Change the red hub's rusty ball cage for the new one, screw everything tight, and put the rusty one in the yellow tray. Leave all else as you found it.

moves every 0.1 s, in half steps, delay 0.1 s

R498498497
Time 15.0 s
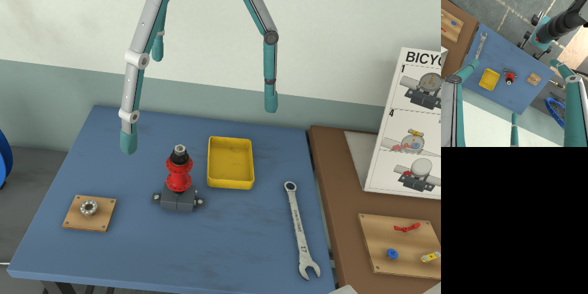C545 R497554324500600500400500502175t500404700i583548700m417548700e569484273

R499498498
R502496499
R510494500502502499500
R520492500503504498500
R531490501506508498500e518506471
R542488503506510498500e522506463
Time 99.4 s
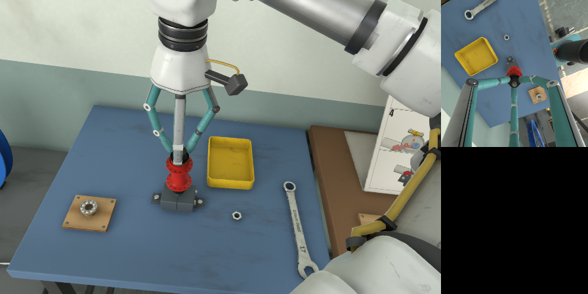C545 R493598344500600500422499437020t500483699i513509700m486507699e573540308

R498496497502346499500t500513496m519490492
R498496497500346500500i482486492
R499496498500346500500e505510496
R499496498500346500500
R497496500500346500500
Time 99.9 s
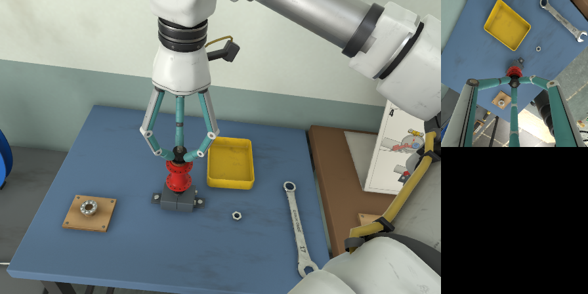C545 R493598343500600500509500400019t500484699i513509699m487507699e573542308

R497496500500346500500e503506498
R497496500500346500500
R496496498500346500500
R496498498500346500500m519491493
R496496498500346500500
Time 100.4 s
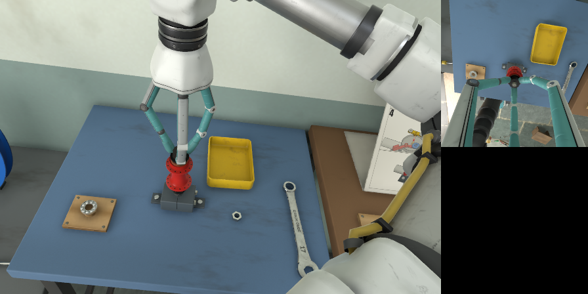C545 R494598343500600500596500473019t500484698i512510699m487507699e572543309

R496496498501346502500e502506496
R496496498500346500500
R496496498500344500500
R496498498500344500500m520492492
R496498498500346500500e505506496
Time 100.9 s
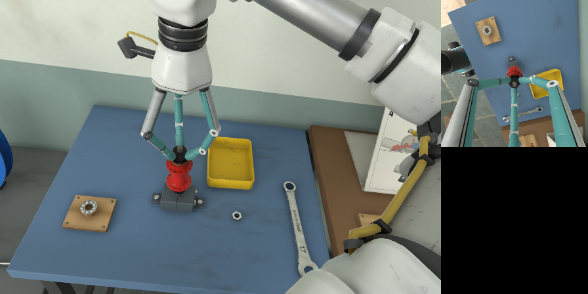C545 R494598344500600500569500573019t500484698i512510699m486507699e572544309

R496496498500346500500
R496496498500346500500
R496496498500350500500
R496496498500370500500
R496498498500398500500
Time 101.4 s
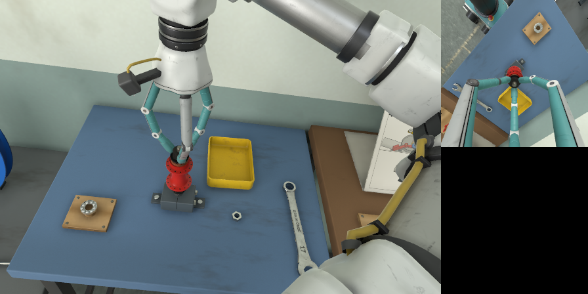C545 R494598344500600500467500594019t500484699i512509699m487507699e572546309

R498498497500438500500
hold
hold
hold
hold
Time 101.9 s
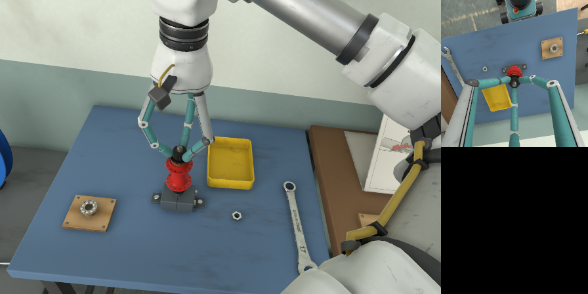C545 R494598344500600500429500570019t500484699i513509699m487507699e572547309

R498496497499506498500t500510497i486490495m515494495
R498496497500514500500t500503499i495497498m505498498
R496498498500536500500t500499500i501500500m499500500e504494495
R496498495500562500500t500499500i501501500m499500500
R498498497500598500500t500498500i501501500m499501500
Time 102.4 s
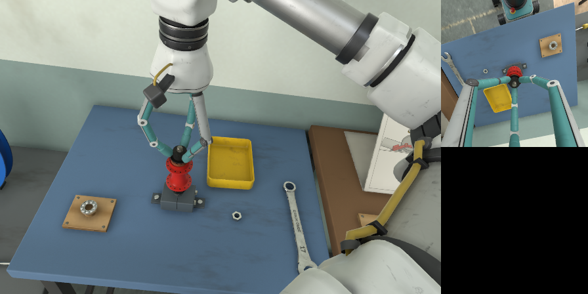C545 R494598344500600500437500578022t500483699i514510700m485508699e572547309

R498498497500626500500t500498500i502501500m498500500
R499498498500644500500t500498500i502501500m498500500
R499498498500652500500t500499500e504492495
R497498500500654500500i501501500
R497496500500654500500i502500500m499501500
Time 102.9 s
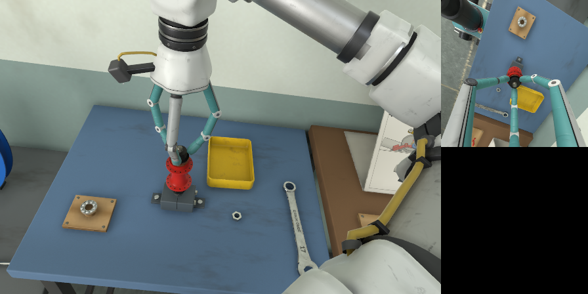C545 R493598343500600500523500597027t500480699i516511700m483509699e572545309

R498496497500654500500t500499501
R498496497500654500500m499501500
R498498497500654500500e505492494
R498498497500654500500t500499500
R499498498500654500500
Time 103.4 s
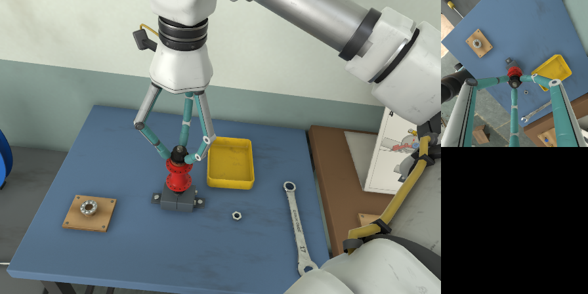C545 R493598344500600500597500524029t500479700i518511700m482510700e572544309

R499498498500654500500
R497498500500654500500e504490495
R497498500500654500500
R498496497499654498500
R498498497499654498500
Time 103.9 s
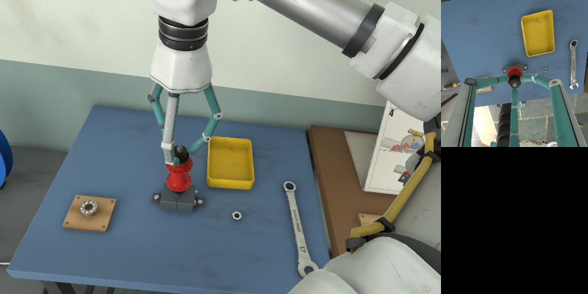C545 R493598344499600500566500425030t500478700i518511700m482510700e573542308

R499498498499654498500
R499498498502654499500
R499498498502654499500e505488494
R498498497502654499500
R498498497500654500500
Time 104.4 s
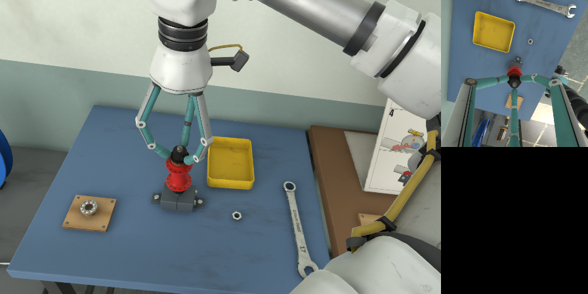C545 R494598344500600500474500403030t500478700i518511700m482510700e573541308

R496498498500654500500
R499496498500654500500
R499496498500650500500e505492494
R498498497500630500500
R498498497500602500500
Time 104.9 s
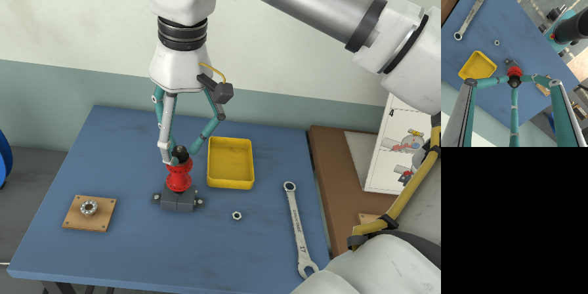C545 R494598344500600500401500488030t500478700i518511700m482510700e573539308

R498498497500562500500
hold
R497498500500510500500
hold
hold
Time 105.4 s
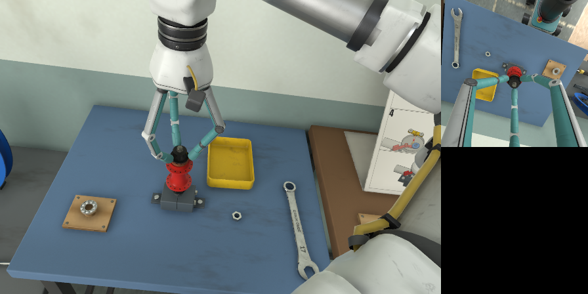C545 R493598343500600500403500524030t500478700i518511700m482510700e573538307

hold
R498498497500494500500t500505500i495497500m504497500
R498498497500486500500
R498498497500462500500t500505500i495497500m504498500
R499496498500436500500t500501500i495497500m505498500
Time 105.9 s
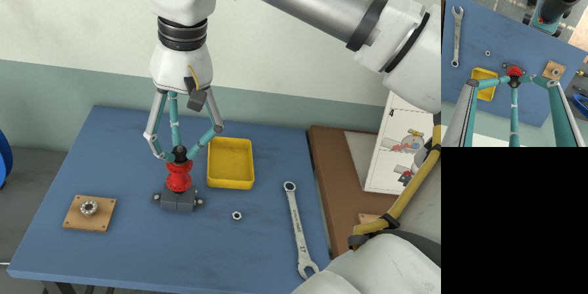C545 R493598343500600500402500520022t500482700i514509700m485508700e573538308

R499496498500402500500t500504498i495496498m505498498
R499498498500374500500t500510496i489492495m512494495e505506496
R498498497500356500500t500515494i482487491m519490492
R498496497500350500500t500515495i481487491m519490492
R496496498500348500500
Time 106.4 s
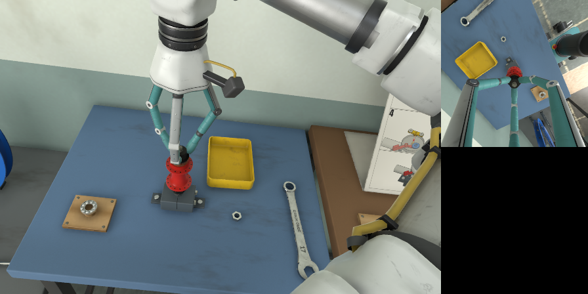C545 R493598343500600499416500446019t500484698i512509699m486507699e573539308

R496496498500346500500
R496496498501346502500e506508495
R498496497501346502500i482486492
R498496497501346502500
R496496498502346499500
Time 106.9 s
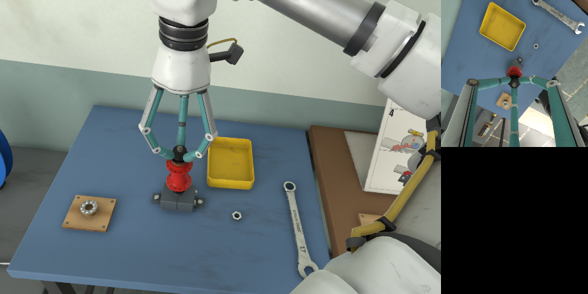C545 R494598343500600500509500400018t500484698i513509699m487507699e573541308

R496496498502344499500e502506499
R496496498502344499500
R496496498500346500500
R496496498500346500500
R496496498500346500500
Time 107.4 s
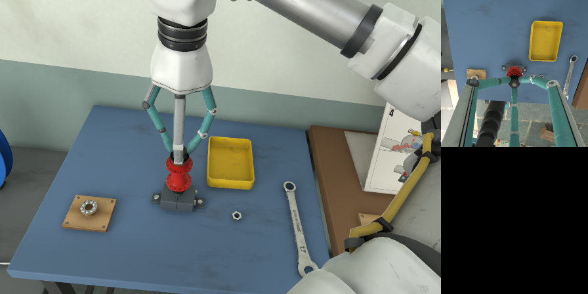C545 R494598343500600500593500462018t500484698i513509699m487508699e572542309

R496496498500346500500e506508495
R496496498500346500500
R496496498500346500500
R496496498500346500500
R496496498500346500500e506508495
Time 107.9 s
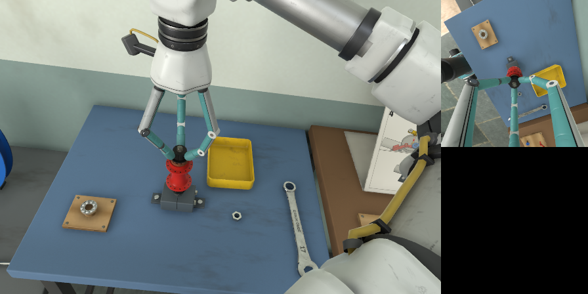C545 R494598344500600500576500565018t500484698i512509699m486507699e572544309

R496496498500346500500
R498496497500344500500t500513496i482485491m519491492
R498496497499344498500
R498496497499350498500e505504496
R498496497499372498500
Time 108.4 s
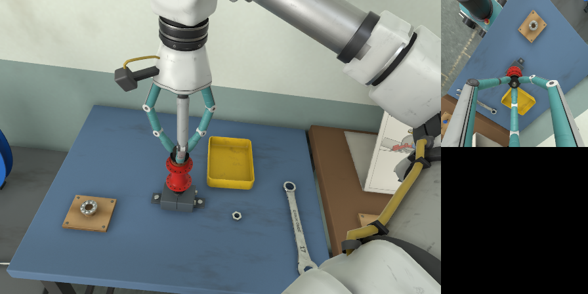C545 R494597344500600500477500597018t500484699i513509699m487508699e572546309

R498496497500400500500
R498496497500438500500
R498496497500468500500
hold
hold
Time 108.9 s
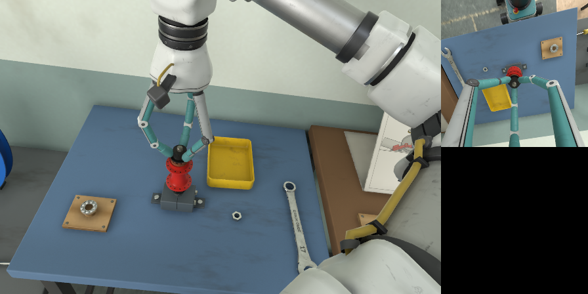C545 R493597344500600500429500570018t500484699i513508699m487507699e572546309

hold
hold
R498496497500506500500t500507498i491492496m510495497
R498496497500516500500t500499500i500500501m500500501
R498496497500538500500i501500500m499500500
R498496497500564500500t500498500i501501500m499501500
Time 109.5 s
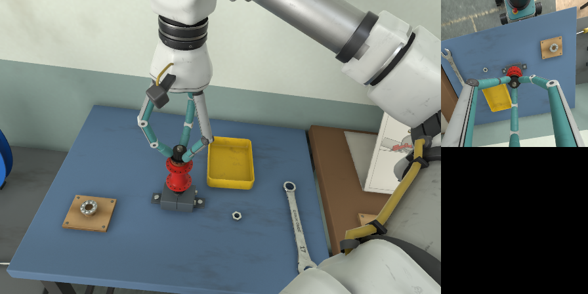C545 R493597344500600500432500573021t500483699i514509700m485508700e572546309

R498498497500596500500t500498500i501501499m499500499
R499498498500620500500t500498500i502501500m498500500
R499498498502636499500t500499500m498500499e505492494
R499498498502642499500i501501500
R496498498500646500500i502501500m499501500
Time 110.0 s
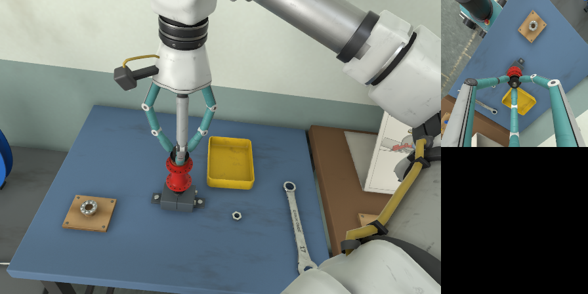C545 R494597343500600500499500600026t500480699i516510700m483509699e572546309

R496498498500646500500t500499501i502501500
R497498500500646500500e508494494
R499498498500646500500i501500500
R498496497500646500500t500499500
R498498497500646500500
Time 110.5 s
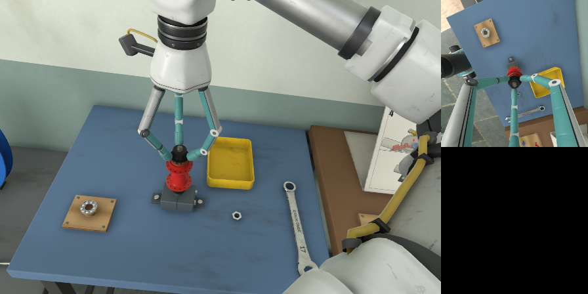C545 R493597344500600500585500552029t500479700i518511700m482510699e572544309

R499498498500646500500
R499498498500646500500e507494492
R499498498500646500500
R498496497502646499500
R496498498502646499500
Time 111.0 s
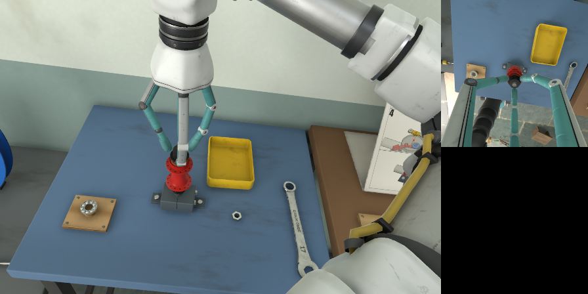C545 R493597343500600500588500453030t500478700i518511700m482510699e573543308

R496498498500646500500e504490495
R499498498500646500500
R499498498500648500500
R499496498500648500500
R498498497500646500500
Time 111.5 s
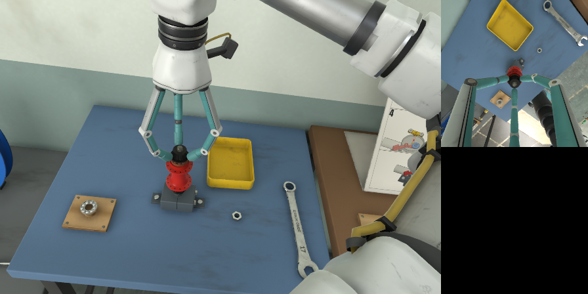C545 R493597344500600500504500400030t500478700i518511700m482510699e573541308

R498498497500646500500e504492495
R498498497500642500500
R498498497500624500500
R497496500500598500500
R499498498500560500500
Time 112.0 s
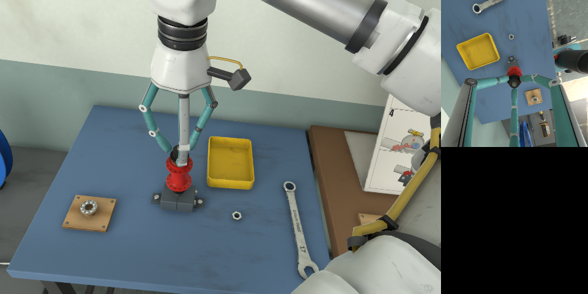C545 R493597343500600500419500441030t500478700i518511700m482510699e573539308

R497498500500530500500
R498498497
hold
hold
hold
R499498498500494500500t500505500i495497500m504498500
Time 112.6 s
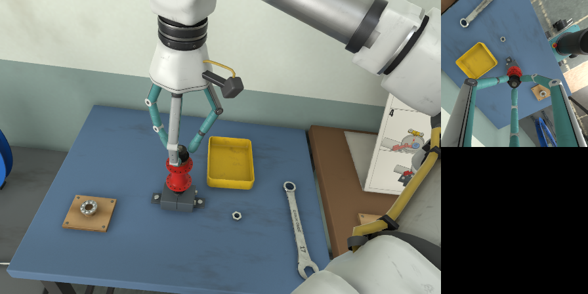C545 R493597343500600500409500457030t500478700i518511700m482510699e573539308

R499498498500484500500
R499498498500462500500t500505500i495497500m504498500
R497498500500438500500t500501500i499499500m504498500
R496498498500406500500t500505498i495496497m505497498e505504496
R496498498500380500500t500510496i488492494m512494495
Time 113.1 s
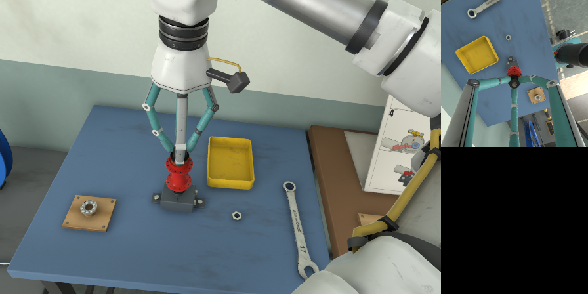C545 R494597343500600500422500438022t500483700i514509700m485508700e573540308

R498496497500364500500t500516494i481488491m518490492
R498496497502356499500m518490493
R496496498502354499500
R496496498500354500500i482488493e503506498
R496496498500354500500
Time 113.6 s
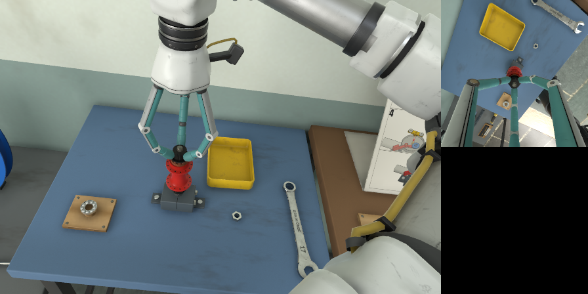C545 R494597343500600500507500400019t500484699i513508699m487508699e573541308

R498496497500354500500
R498496497500354500500
R498496497500354500500
R496496498500354500500e503506498
R498496497500352500500
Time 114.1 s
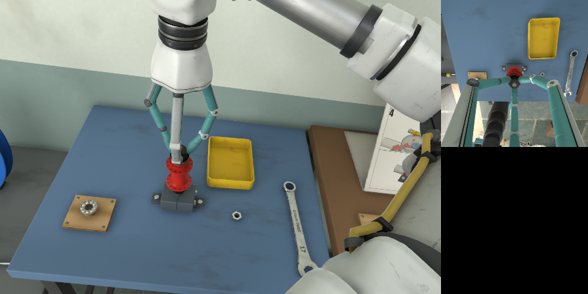C545 R494597343500600500589500455019t500484699i513508699m487508699e572543309

R498496497500352500500
R498496497500354500500
R498496497500354500500
R498496497500354500500e505506496
R498496497500354500500
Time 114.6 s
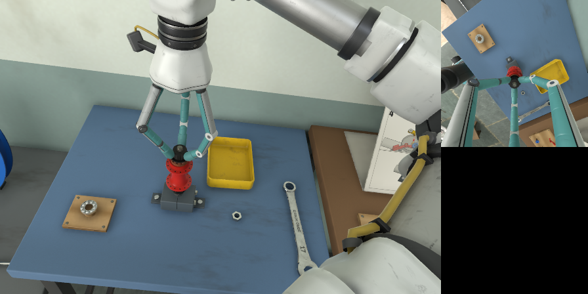C545 R494597344500600500584500554019t500484699i513509699m487508699e572544309

R498496497500354500500i482487493m518490493
R498496497500354500500
R496496498500354500500e506508495
R496496498500354500500
R497496500500356500500
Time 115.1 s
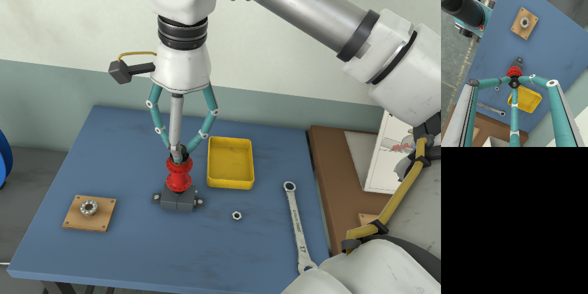C545 R493597343500600500496500600019t500485699i513508699m487508699e572545309

R499496498500376500500
R499498498500402500500
R498496497499440498500
R498492497
hold
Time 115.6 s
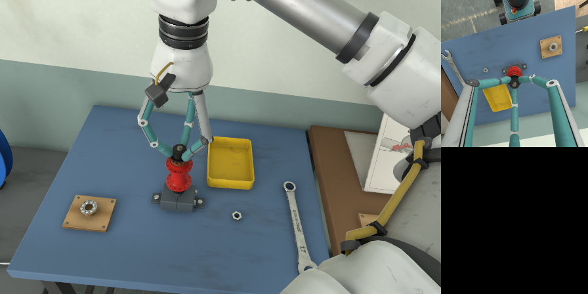C545 R493597343500600500430500571019t500484699i513508699m487508699e572547309

hold
hold
hold
R498490497
R498482497
R498472497
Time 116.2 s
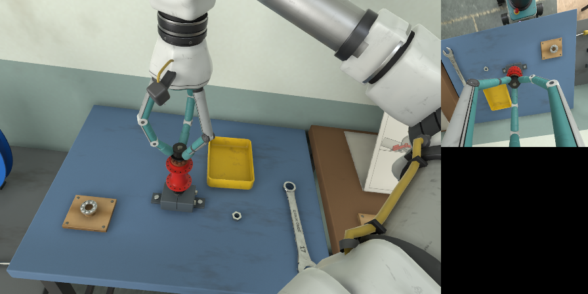C545 R493596343500600500429500570019t500484699i513508699m487508699e571546310

R498468497t500513496i481488492m518489492e505484496
R499466498e504476495
R497466500e504470495
R495468509e500466497
R491472525500502500500e494474505
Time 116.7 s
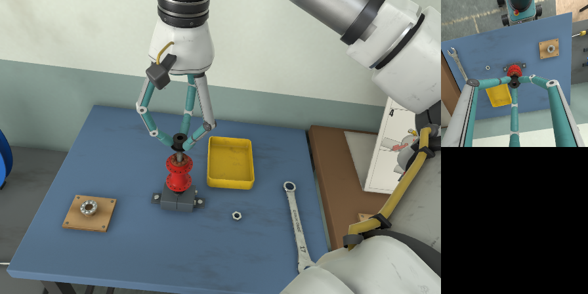C545 R493590344500600500429500570019t500484699i513508699m487508699e571542310

R486484554500510500500e484484515
R481500577500520500500e471498528
R478530593502530499500e463508534
R477560598502538499500
R479590584503542500500
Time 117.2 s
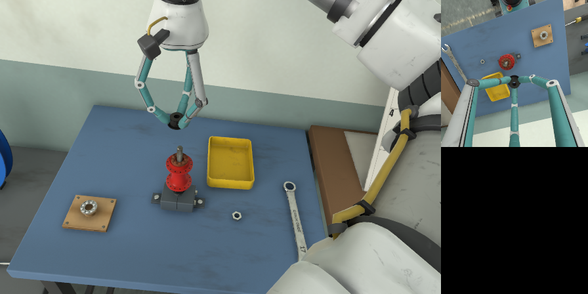C545 R491590357500600499437501578019t500484699i513508699m487508699e566539314

R484608568503544500500
R487622553503544500500
R491624545503542500500
R491622535502538499500
R494612525502532499500
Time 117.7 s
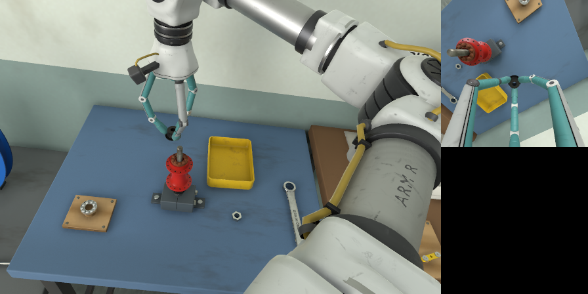C545 R488613370500600500464500593019t500484699i513508699m487508699e560548319

R493590513500520500500
R496566505501512502500
R498542501
R499526498
R499512498
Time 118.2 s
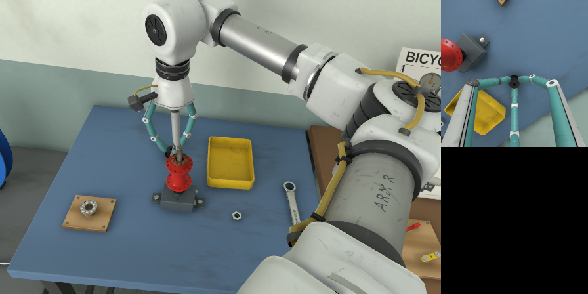C545 R487630373500600500476500597019t500484699i513508699m487508699e558556320

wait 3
Rt500510497i485491494m514492495
Rt500503499i495497498m505497498
Rt500499500i501500500m499500500
Rt500499500i501501500m499501500
Rt500498500i501501500m499501500
Rt500498500i502501500m498501500
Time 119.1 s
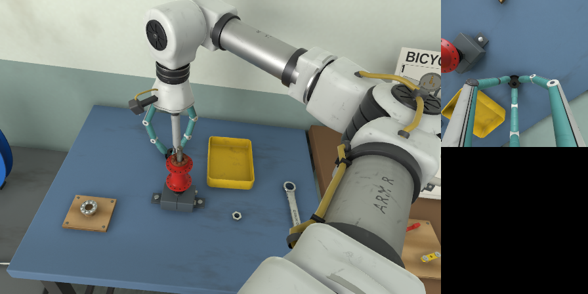C545 R487631373500600500475500597022t500482699i515509700m485509699e559557320

Rt500494500i506503500m495503500
Rt500492500i508504500m493504500
Rm494503500
hold
hold
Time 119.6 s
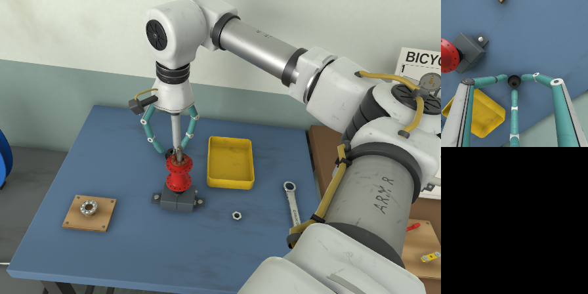C545 R487631373500600500475500597039t500474699i522513700m478513699e559557320

R496490498
R496480498
R496468498
R499458498
R501440494
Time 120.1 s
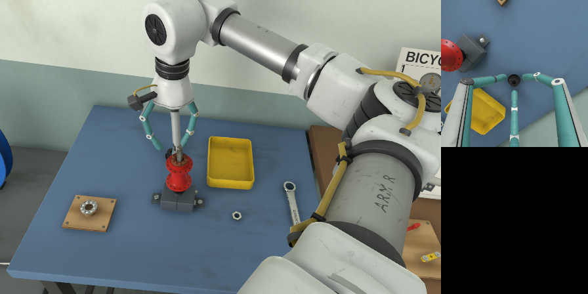C545 R487628373500600500475500597041t500473699i523513700m477513699e559556320

R501420489
R502400476e512452493
R505384464
R506378452
R507378444m499501501
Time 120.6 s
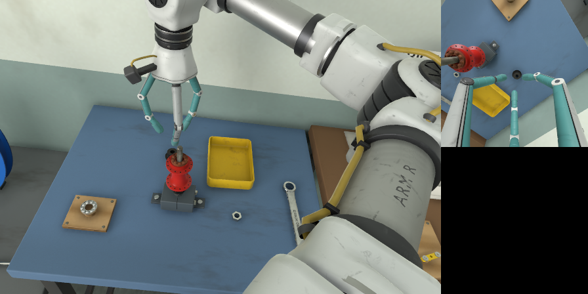C545 R488610370500600500476500597041t500473699i523513700m477513699e560549319

R512388430
R517402417
R518430408
R518456405
R515482421
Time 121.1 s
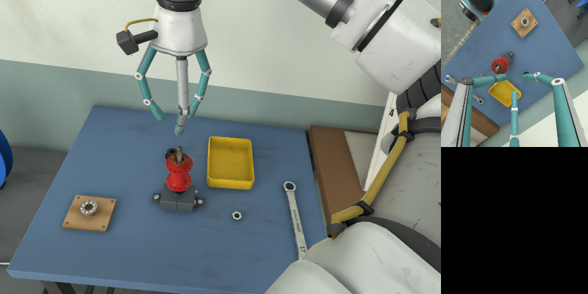C545 R491590354500600501475499597042t500473699i523513700m476514700e566540314

R510498437
R505512458
R502524473
R501532484
R500538493
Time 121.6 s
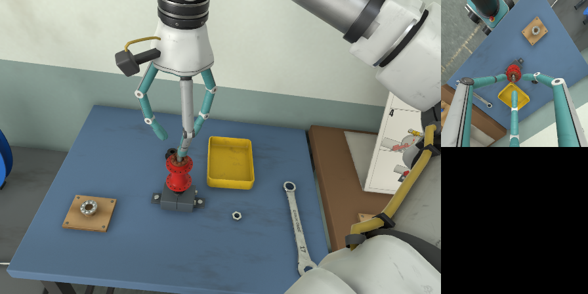C545 R493592344500600500476500597042t500473699i523513700m476514700e572540309

R498540497e511516491
R497540500e511516491
R499536498e505512494
R499528498
R498518497
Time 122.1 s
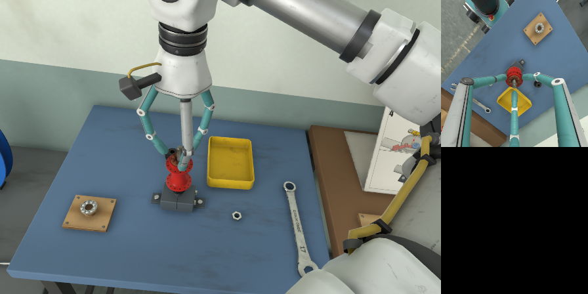C545 R493600344500600500475500597042t500473699i523513700m476514700e573543308

hold
hold
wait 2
Rt500504501i495497500m505497500
hold
Rt500504500m505497499
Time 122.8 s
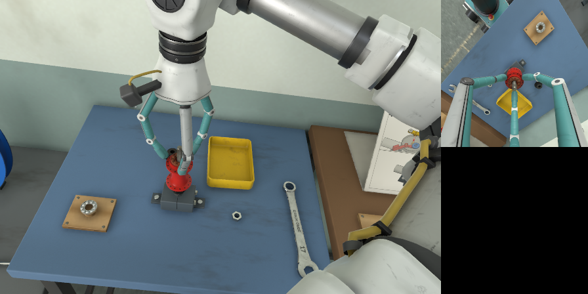C545 R493602343500600500475500597040t500474699i522513700m477513700e573544308

Rt500506500i495497500m505497500
Rt500506500i499499500m501499500
Rt500501499i498499499m502498499
Rt500504498i492496497m508495497
Rt500506497i490494496m511493496
R498494497i491495497m510495497
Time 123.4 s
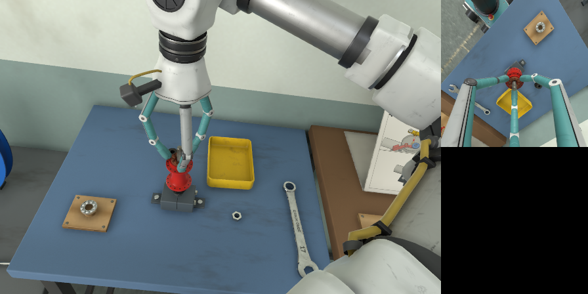C545 R493602344500600500476500597028t500480699i517510699m481510699e573544308

R498488497
R499480498t500506499i492496498m509495497
R499472498t500507499i491495498m510494497
R498466497t500508498i489494497m512493496
R498464497
